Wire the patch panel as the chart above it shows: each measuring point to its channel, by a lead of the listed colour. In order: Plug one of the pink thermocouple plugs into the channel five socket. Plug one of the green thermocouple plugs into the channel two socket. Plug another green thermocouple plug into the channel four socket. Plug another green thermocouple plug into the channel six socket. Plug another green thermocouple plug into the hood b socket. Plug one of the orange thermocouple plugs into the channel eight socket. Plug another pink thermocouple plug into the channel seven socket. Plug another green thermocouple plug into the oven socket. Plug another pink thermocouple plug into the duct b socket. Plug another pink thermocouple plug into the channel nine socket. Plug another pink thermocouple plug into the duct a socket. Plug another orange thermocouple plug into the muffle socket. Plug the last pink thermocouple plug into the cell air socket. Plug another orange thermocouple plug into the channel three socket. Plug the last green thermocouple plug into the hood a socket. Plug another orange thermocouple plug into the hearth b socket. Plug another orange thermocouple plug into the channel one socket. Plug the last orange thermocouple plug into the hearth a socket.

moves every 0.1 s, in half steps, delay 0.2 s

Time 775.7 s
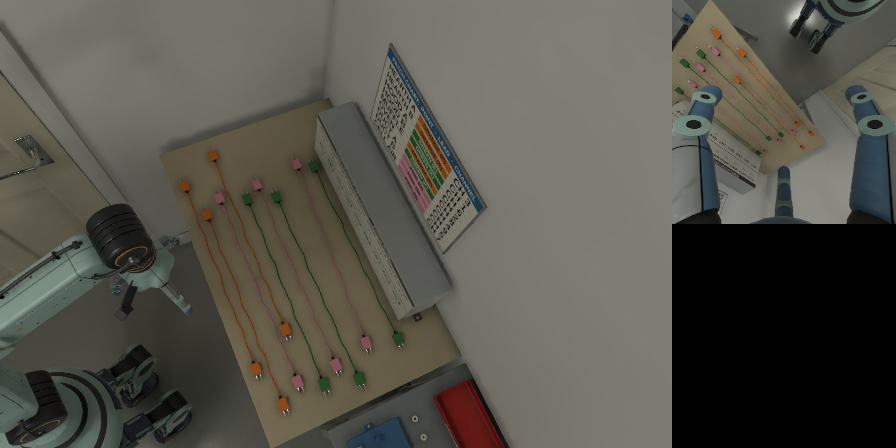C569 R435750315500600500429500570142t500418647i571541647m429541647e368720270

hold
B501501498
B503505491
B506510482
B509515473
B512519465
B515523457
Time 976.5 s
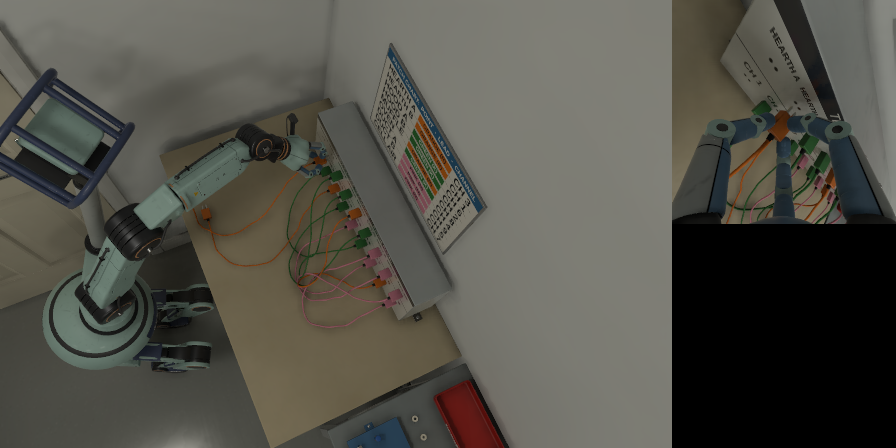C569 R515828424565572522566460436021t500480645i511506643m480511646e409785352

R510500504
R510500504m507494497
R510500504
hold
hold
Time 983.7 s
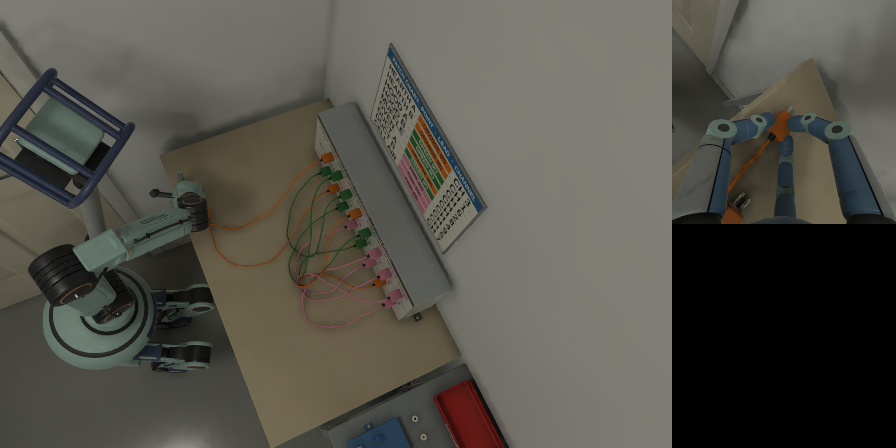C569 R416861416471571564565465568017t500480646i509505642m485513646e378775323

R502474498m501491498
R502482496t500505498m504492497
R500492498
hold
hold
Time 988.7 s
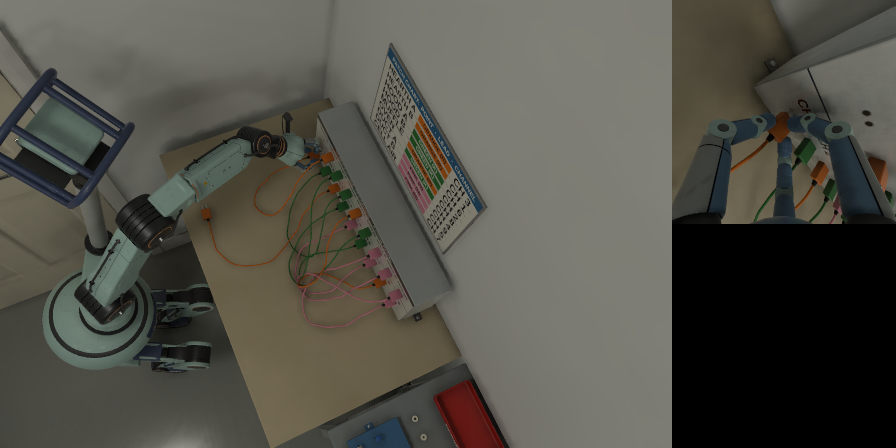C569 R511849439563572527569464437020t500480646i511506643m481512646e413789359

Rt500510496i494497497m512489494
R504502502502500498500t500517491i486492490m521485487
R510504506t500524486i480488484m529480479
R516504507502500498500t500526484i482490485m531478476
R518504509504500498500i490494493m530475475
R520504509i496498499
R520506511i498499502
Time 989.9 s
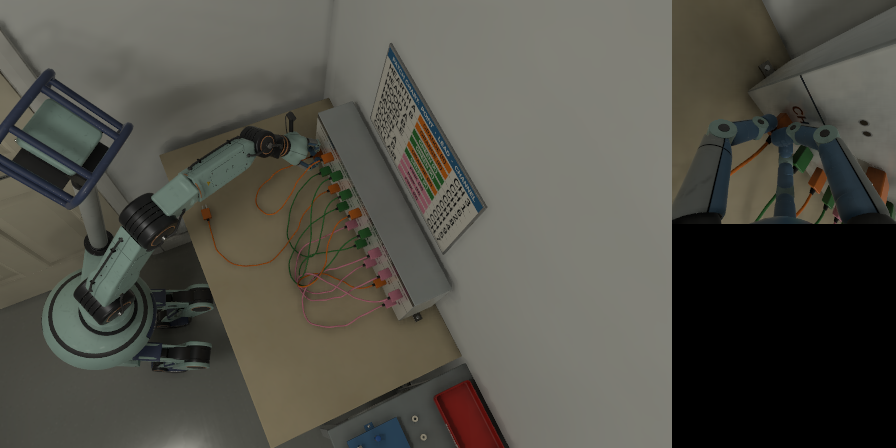C569 R514849441564571528568464436014t500483644i495496631m483513645e415791361

R500500500t500499500i501500500m499500500
R496500498t500497500i502502500m497501500
R488500494t500496500i504503501m496502500
R478494489t500493501i517510510m494501500
R463474481500496500500t500492502i521512513
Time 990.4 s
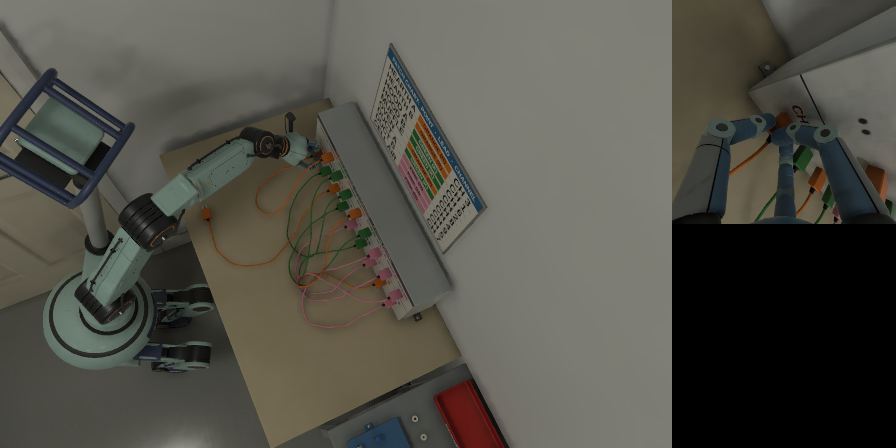C569 R513849441565571529568464436016t500480645i495496631m482514646e414790360

R453454474500490500500t500496502i520512512m497499501
R447438464500478500500t500499501i514508507
R445434460500468502500i508505503
R443438458500462502500i505503502
R443442458500460502500i503502501
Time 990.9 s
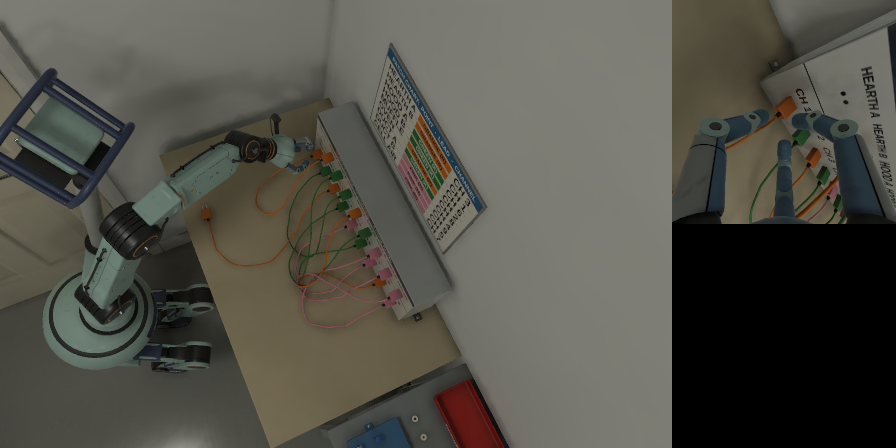C569 R503840435562570535573464442035t500472647i518510645m476514647e405783350

R443452456498460502500
R443462456498460502500
R443468456500458502500
R443474456500458502500
R443484456500460502500
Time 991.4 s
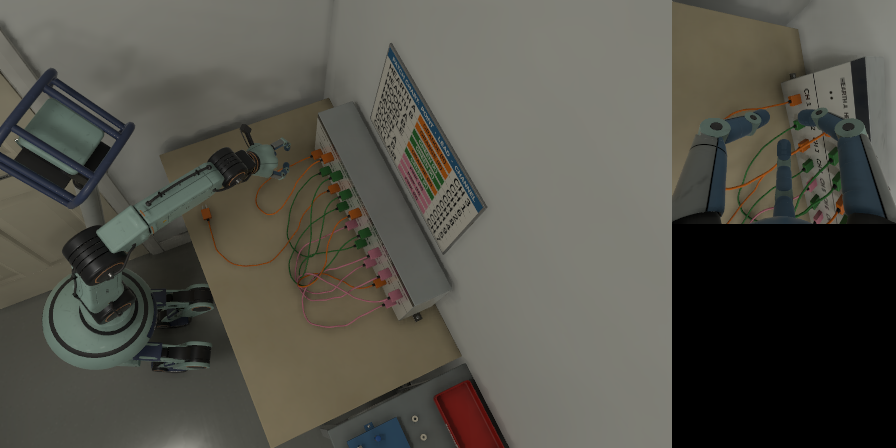C569 R487826424546571554589464471038t500473647i523513646m476514647e391777334

R440490454500460500500
R440500454500460502500
R443506456498460502500
R443514456498458502500
R443522456500458502500
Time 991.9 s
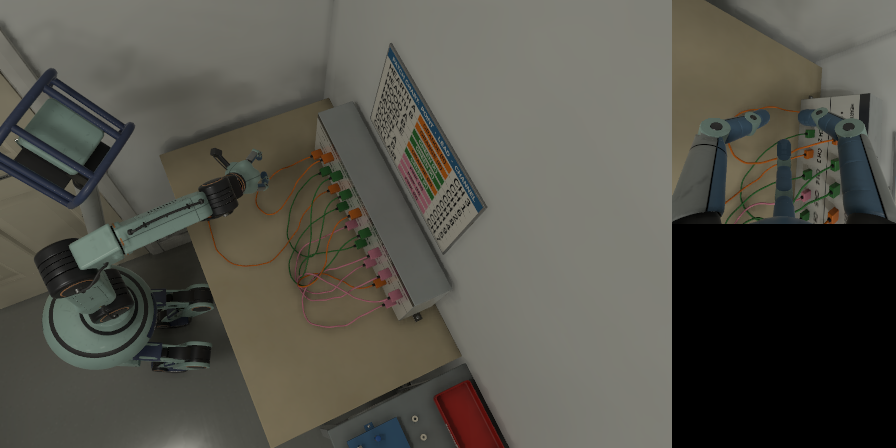C569 R470822412524570567593464505038t500473647i523513646m476514647e379775327

R445528458500460502500
R445536458498460500500
R447546458498458500500
R449554458498458502500
R451564462498460502500
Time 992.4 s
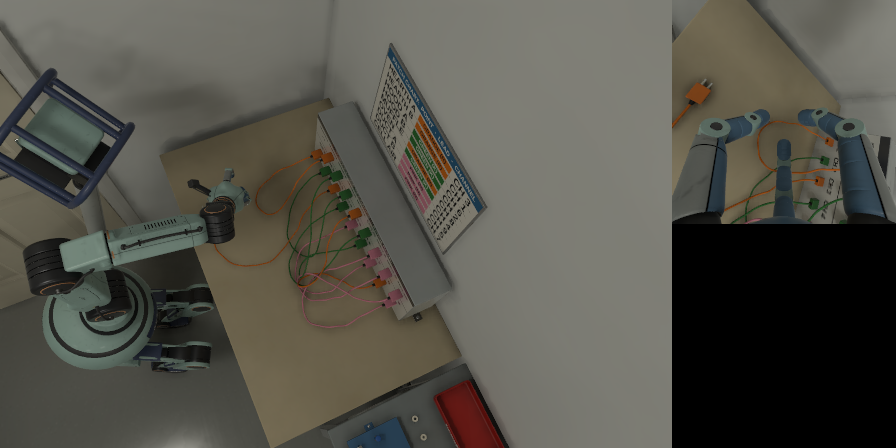C569 R454829400498571571585464538038t500473647i523513646m476514647e373774328

R453574464498460502500
R459580467500468502500
R467576475500478502500
R477560483498488500500
R490546490
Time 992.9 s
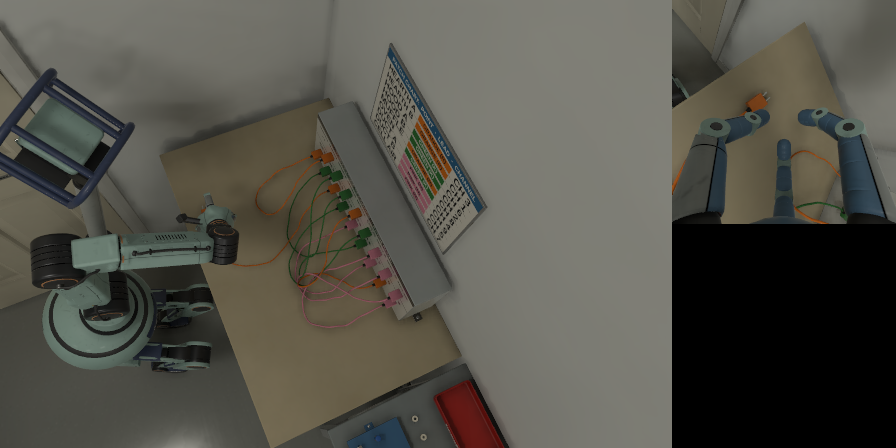C569 R440847390474571566567464565038t500473647i523513646m476514647e376774331

R496522496
R498506498
hold
hold
R494504514
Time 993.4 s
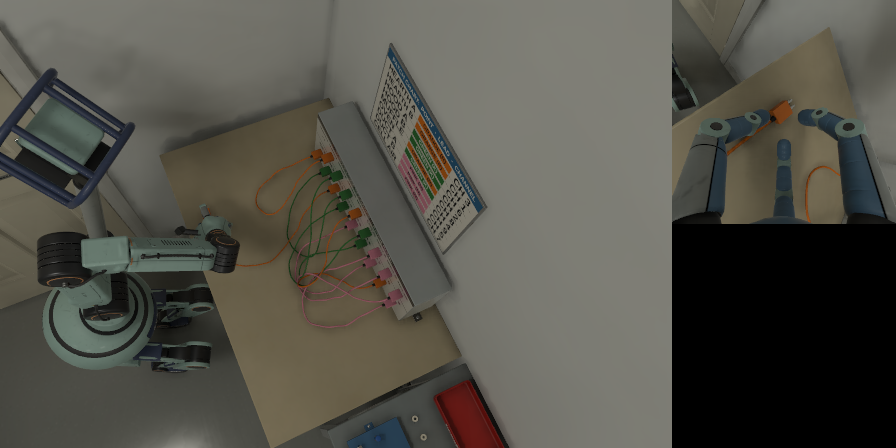C569 R436856388470571564564465568038t500473647i523513646m476514647e378774332

R487510526500502500500
R485518529500504500500
R489524522
R492526514
R496522508
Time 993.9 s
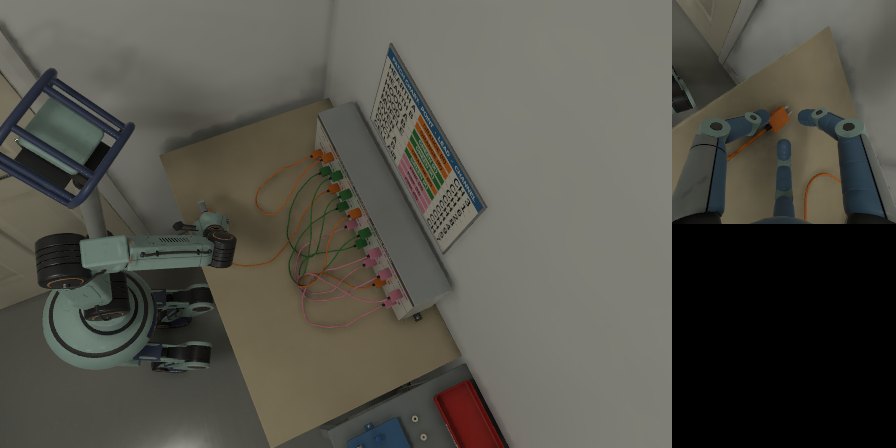C569 R434859392471571564565465568038t500473647i523513646m476514647e378774331

R498518504
R500512500
R502510500t500504501i495497500m505496500
Rt500509501i490494500m509493500
Rt500509501i490494500m509493500
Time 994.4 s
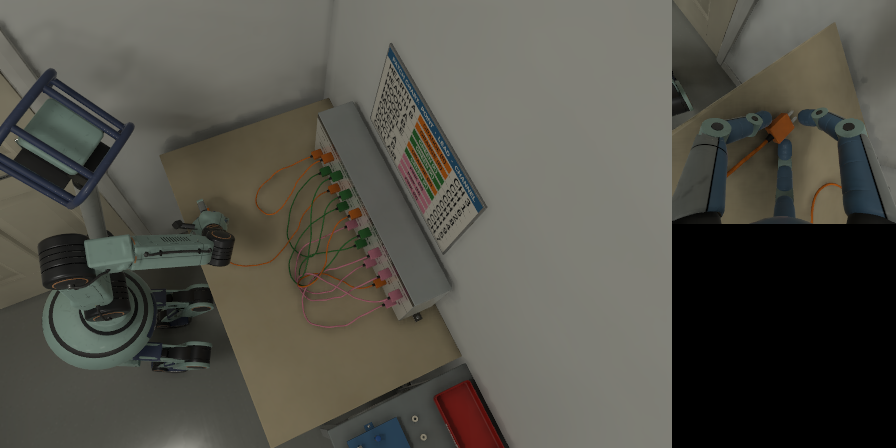C569 R433863394471571564565465567036t500476645i523513646m477515646e380775331

R500500502t500498501i495497500m500498500
R500492502t500502498i496498497m507491495
R500484502t500508495i491495493m514487490
R500476498i492496494m512490493
R502472496t500506497i500500499m505494497
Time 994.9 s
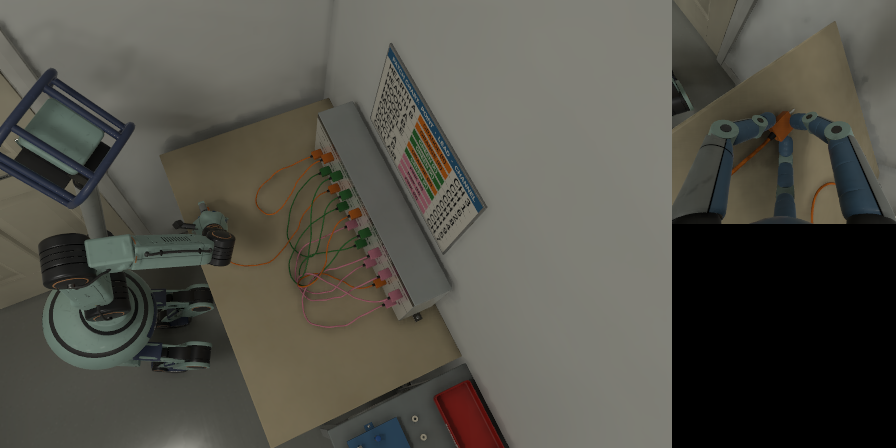C569 R433863394472571564565465567023t500480647i514508646m482513647e380775331

R502470496m502492498
R502474498
R502480498m503491497
R502488498
hold
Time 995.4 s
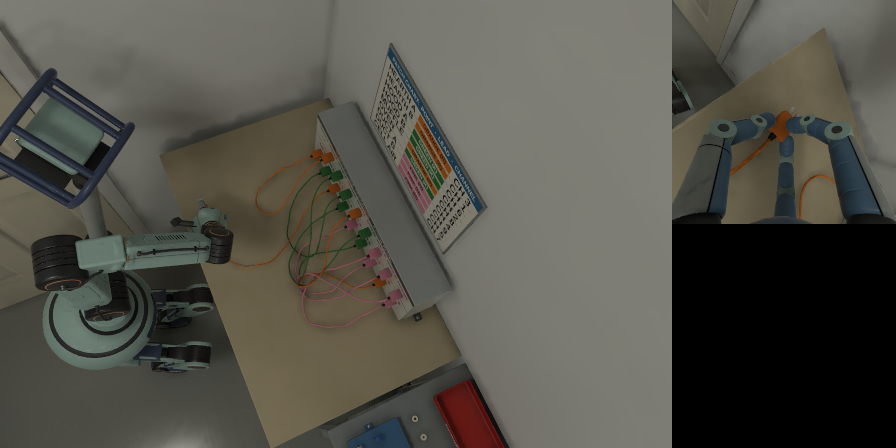C569 R434856393472571564565465567019t500480646i510506642m484513646e376774330

hold
R506470504500504500500
R512440510500508500500
R523422517500518500500
R533416523500530502500t500507497i499500500m505491497
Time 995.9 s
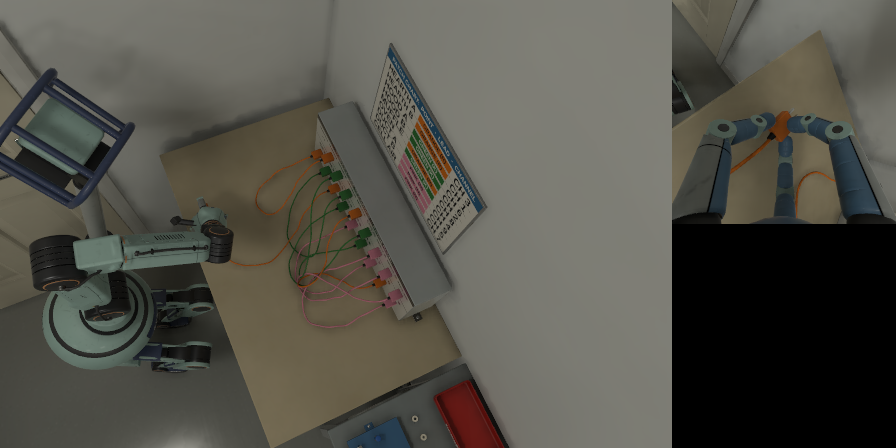C569 R435852393472571565566465567020t500480646i511506643m483512646e375774329

R539416525500538502500t500506497i500500501m504492497
R541424527502538500500t500508497i499499499m506490496
R541432531502538500500t500509496i497498498m508489495
R543440533502540500500t500510496i495497497m511488494
R547446532502540500500t500512495i494497497m512487492
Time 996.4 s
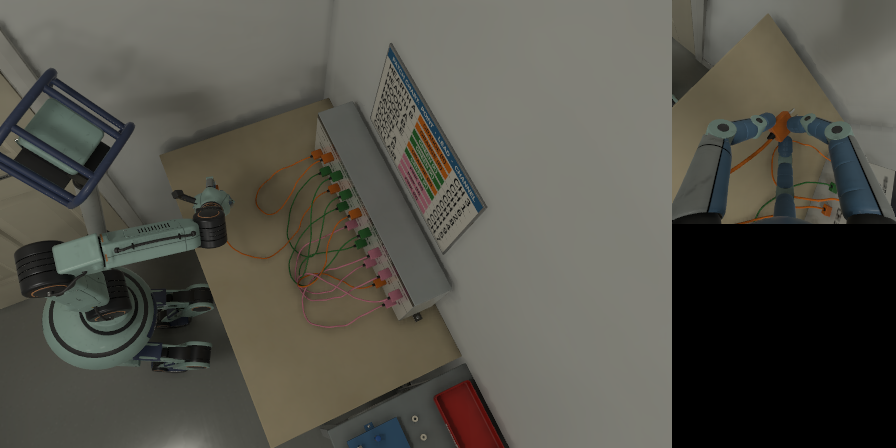C569 R444830399490571569582466547019t500480646i511506643m482512646e369774326

R549450532502540500500t500513494i494497497m514486491
R551458534500538502500i495497497
R553464536500538500500t500513494i497498498m513484491
R555470538500538500500i499499499
R557476538502540500500
